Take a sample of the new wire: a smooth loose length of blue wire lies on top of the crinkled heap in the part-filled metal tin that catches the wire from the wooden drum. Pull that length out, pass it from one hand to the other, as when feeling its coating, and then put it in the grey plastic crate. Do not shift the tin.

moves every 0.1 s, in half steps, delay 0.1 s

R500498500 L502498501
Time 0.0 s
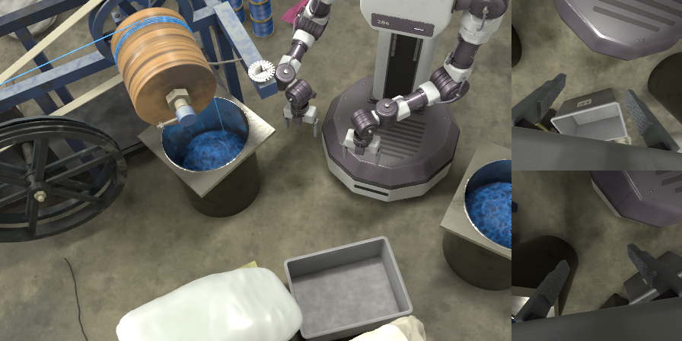C560 R495945543500600500593500464104e510864603 L546938504500600500593500464104e616871531

R493492506497502503500
R481482513490506509500
R467470525484512512500
R454460530479516517500
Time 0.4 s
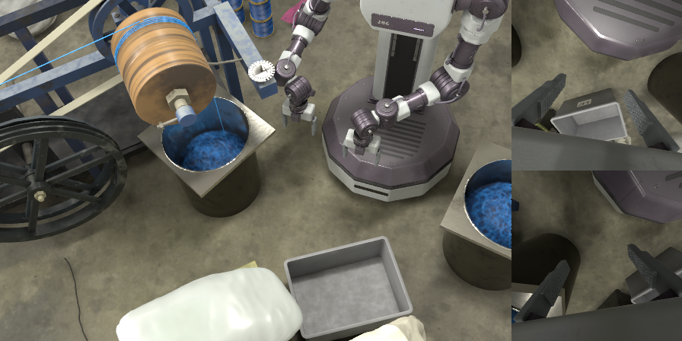C560 R491941546495600494591502460104e510861611 L546938504500600500593500464104e616871531

R448456529475516522500 L500500500
R443454529474516524500
R440454526476518524500
R436456520476518524500
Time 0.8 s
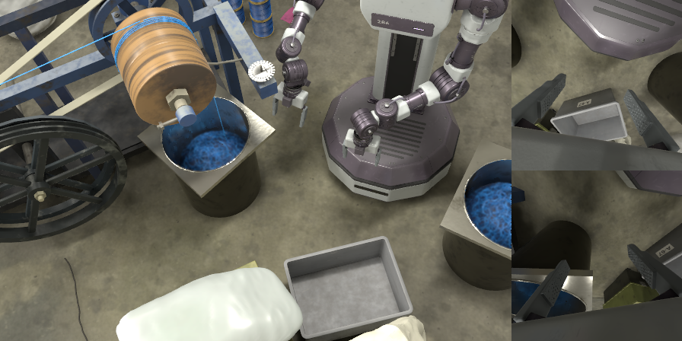C560 R481934551481596481586507450104e511852626 L546938504500600500593500464104e616871531

R436460515477518527500
R436464511479518528500
R434470501479520528500
R431472493481520529500
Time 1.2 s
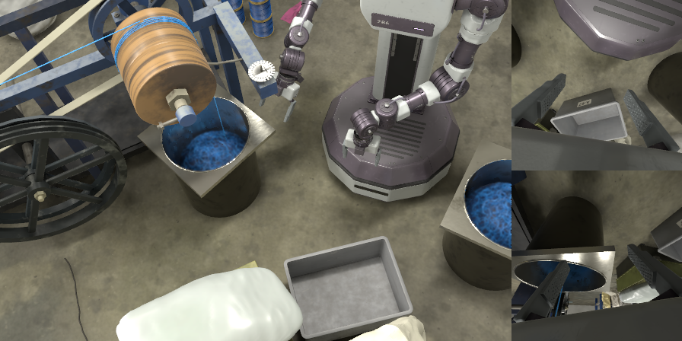C560 R468926554461587470577513437104e519846635 L546938504500600500593500464104e616871531

R430480484485520528500
R433488474487520529500
R442496468490516526500
R457500468494512519500
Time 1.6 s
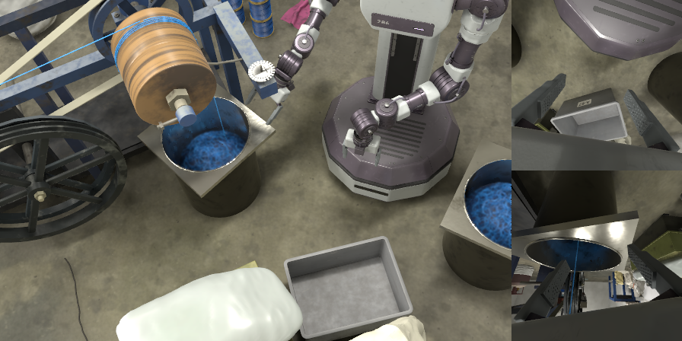C560 R453923550441574468564519426104e527852629 L546938504500600500593500464104e616871531

R474502475497508512500
R490500489
hold
hold
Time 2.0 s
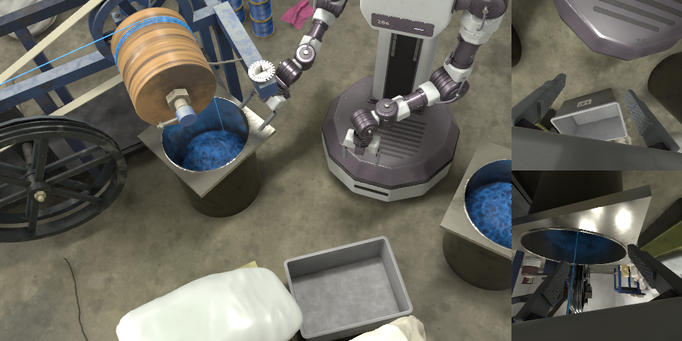C560 R448923546434569470559522423104e529858621 L546938504500600500593500464104e616871531

hold
hold
hold
R503498499
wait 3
R502496501 L502500501
L502504501
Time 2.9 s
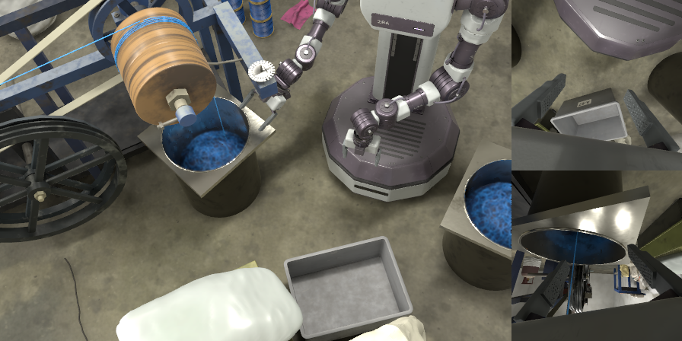C560 R448923546434569470559522423104e529858621 L546938504500600500593500464104e616871531

Re500510504 L502512501e500512500
Re499518506 L500518500e500522500
Re499522508 L500522500e500528500
Re499524508 L500524500e500530500
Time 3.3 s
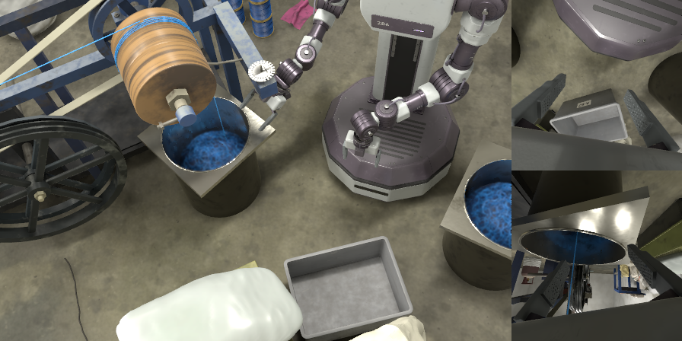C560 R449923546434569470559522423104e529861622 L546941504500600500593500464104e616875531

R500496500e499528508 L502530501e500534500
Re498532510 L502536501e500538500
Re498534510 L502540501e500540500
Re498534510 L500540500e500542500
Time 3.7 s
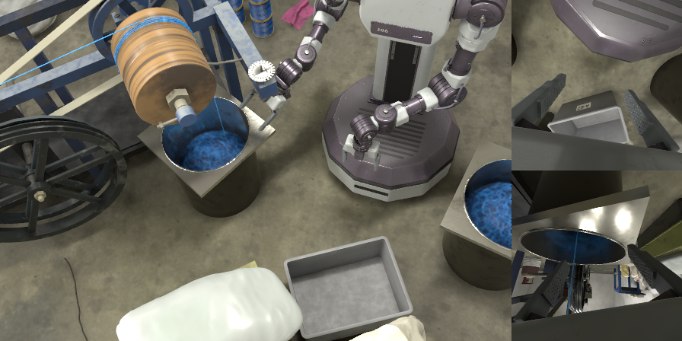C560 R448923546434569470559522423104e529867624 L546948504500600500593500464104e616882531

Re496536509 L500542500e500542500
Re494536508 L500542500e500542500
Re494536508 L502542501e500542500
Re492536508 L502540501e500542500
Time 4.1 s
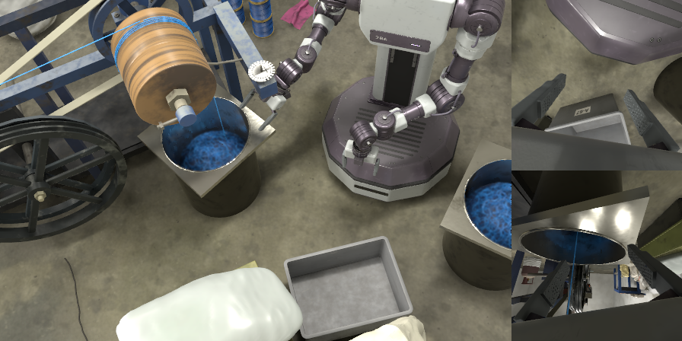C560 R448923546435569470559522423104e528873626 L546956504500600500593500464104e616889531

Re492536508 L500538500e502542501
Re493536506 L500536500e501540498
Re491532505 L500532500e500536500
Re492526503 L503526499e500530500
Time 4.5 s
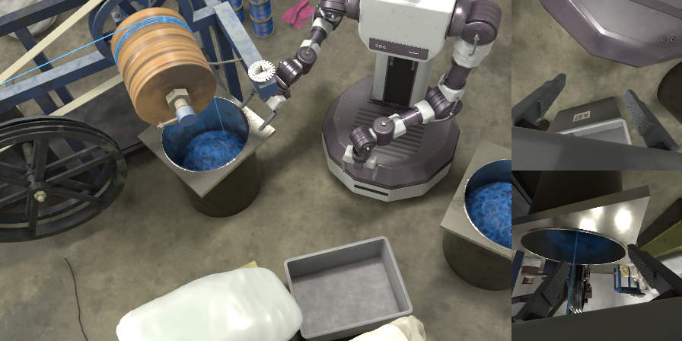C560 R448923546434569470559522423104e526882628 L546966504500600500593500464104e616900531

R500500500e494520504 L502522501e502524501
Re495516502 L502518501e500518500
L500512500e500512500
hold
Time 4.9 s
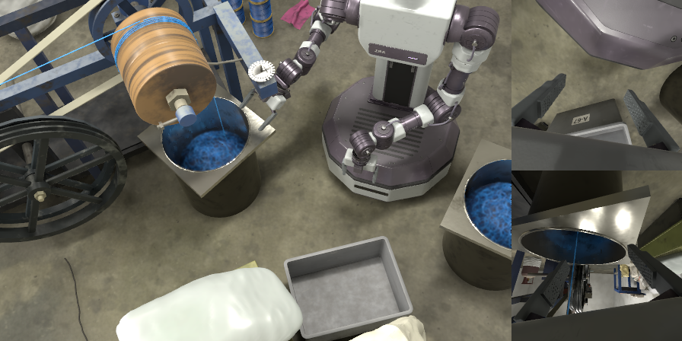C560 R448923546434569470559522423104e525886628 L546970504500600500593500464104e616904531

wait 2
R502500501
hold
R500500500
R484498493499504506500 L502500501
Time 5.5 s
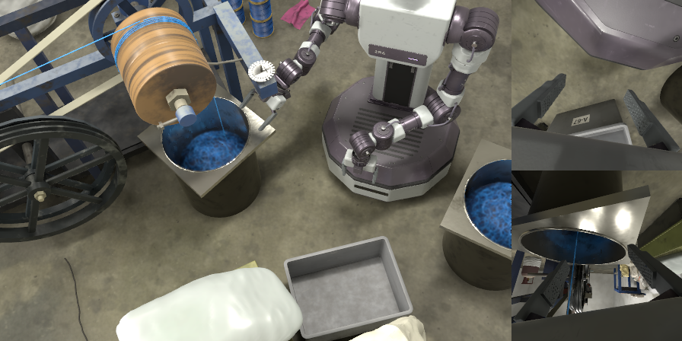C560 R448923546434569470559522423104e525886628 L546971504500600500593500464104e616904531

R464500482498506514500
R441504471499510522500
R418508463502512525500e504558392
R406518460505512518500
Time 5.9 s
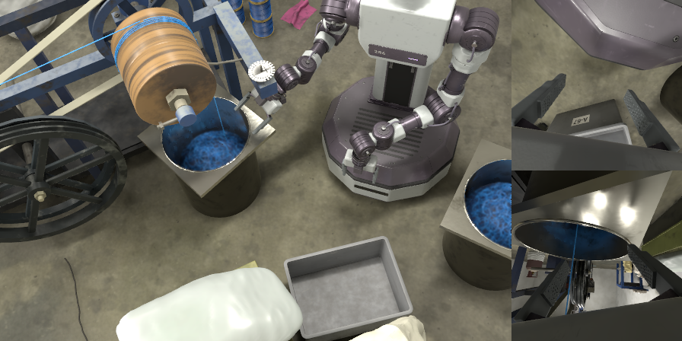C560 R441923543427563472554527420104e531894616 L546971504500600500593500464104e616904531

R404526460509510509500
R412532465515506496500
R423538470519502482500
R435542478518500473500
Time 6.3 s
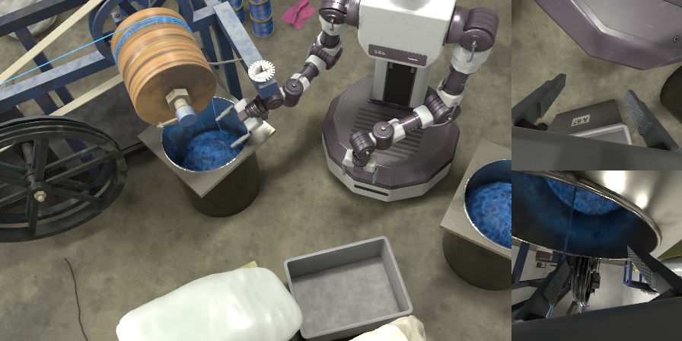C560 R422929534422560481547535419104e519901597 L546971504500600500593500464104e616904531

R449542486517500471500
R465544491517500471500
R473550492516498470497
R481554494514498469500
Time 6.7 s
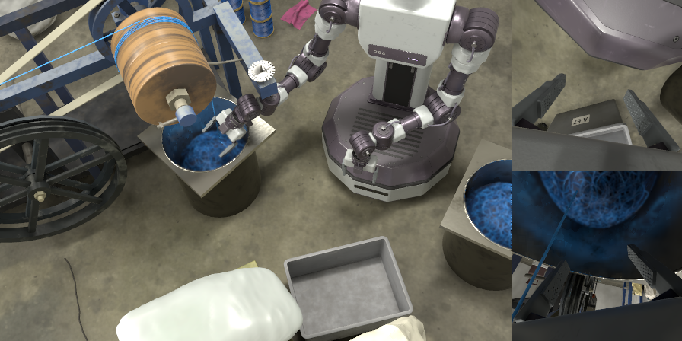C560 R409940530438578491555536425104e503900581 L546971504500600500593500464104e616904531

R488558497513500471500
R494560499511500474500
R497560501509500475500
R500558500508500477500
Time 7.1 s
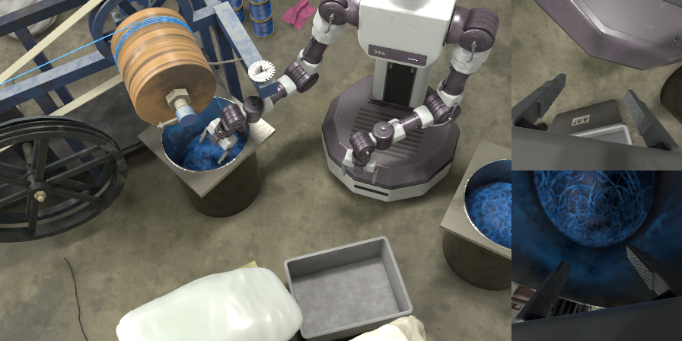C560 R407953530455589498563530428101e496898570 L546971504500600500593500464104e616904531

R504556502507500479500
R507554503506500481500
R509548504505500483500
R509542504504500486500
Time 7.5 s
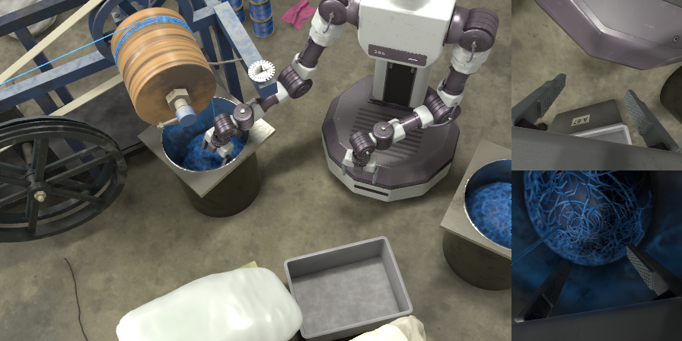C560 R407966530470595503567523429101e490895563 L546971504500600500593500464104e616904531

R509538504503500488500
R509534504502502490500
R507528503502502490500
R505516502
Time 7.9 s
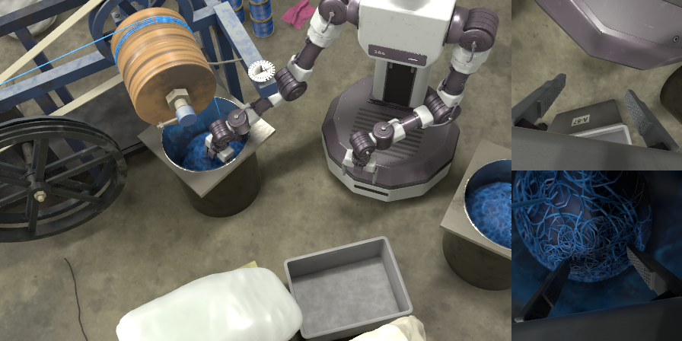C560 R409973531477597505568520429101e487893560 L546971504500600500593500464104e616904531

hold
hold
hold
hold
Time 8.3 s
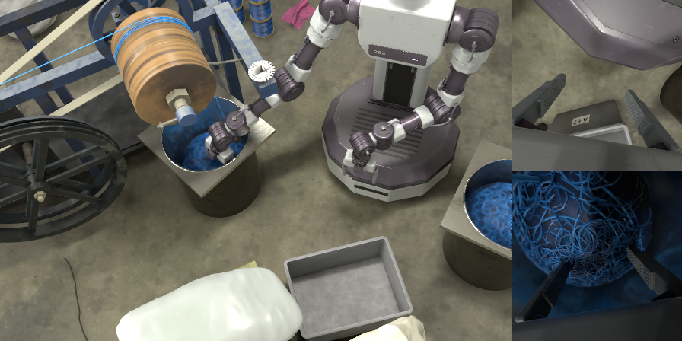C560 R409975531479598506568519429101e485891559 L546971504500600500593500464104e616904531

hold
hold
hold
hold
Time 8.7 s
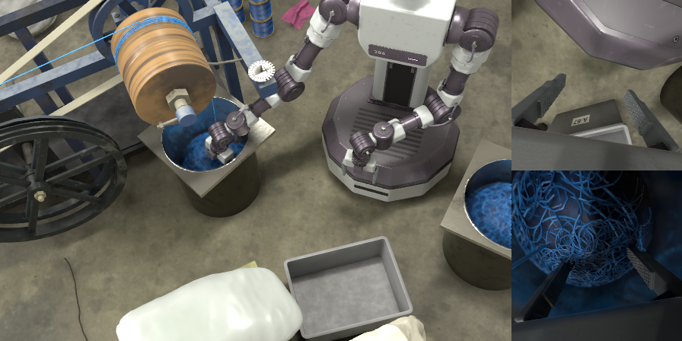C560 R409975531479598507568519429101e485891559 L546971504500600500593500464104e616904531

hold
hold
hold
hold
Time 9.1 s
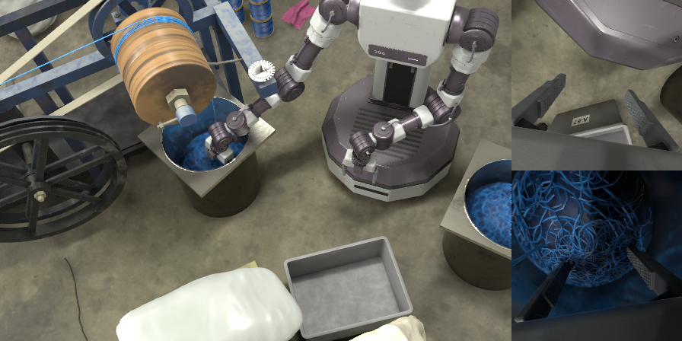C560 R409975531479598507568519429101e485891559 L546971504500600500593500464104e616904531

R504500502503500503500
R502498501508502508500
R502500501511502509500
R500502500510502511484
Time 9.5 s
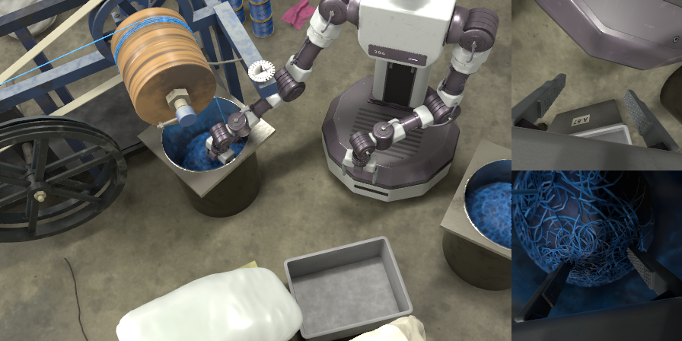C560 R409975531476596511567524430101e486892559 L546971504500600500593500464104e616904531

R500502500
R502502501503500503470
R501500503
R501496503502500501468
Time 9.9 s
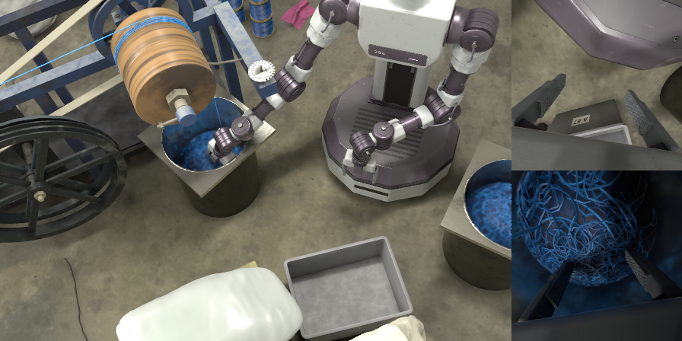C560 R409976531472595514566530431082e486892559 L546971504500600500593500464104e616904531

R501494503
R502494501
hold
hold
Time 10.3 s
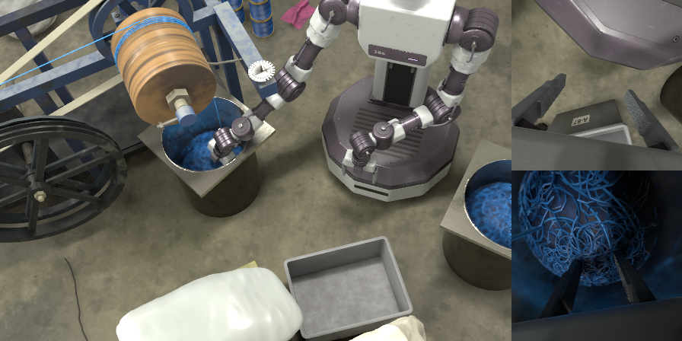C560 R409975531472595515565530431055e486892559 L546971504500600500593500464104e616904531

R503498499499500502485
R503496499
hold
hold
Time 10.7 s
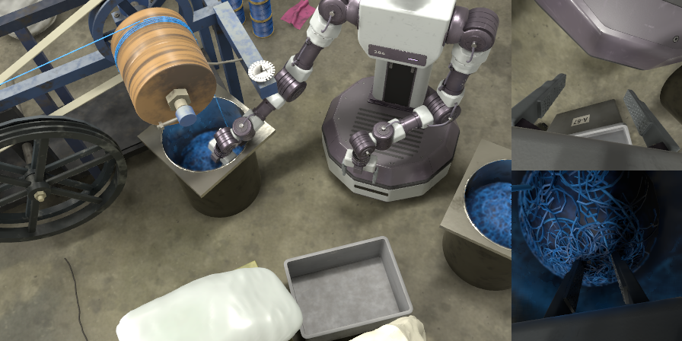C560 R410975531472595515565530431040e487892559 L546971504500600500593500464104e616904531

hold
R500496500500500500485
hold
hold
